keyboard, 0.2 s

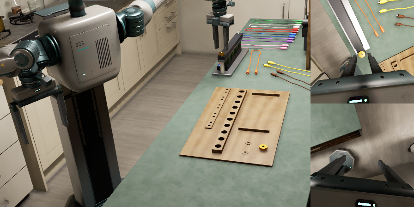R -429 692 1204, 0 100 0, -79 0 -62, 128. L 235 808 2054, 0 100 0, 74 0 -68, 44. Base. Camera 960, -5 47 88, 99 11 0

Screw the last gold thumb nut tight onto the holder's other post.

L> d3 r14 s35 q5
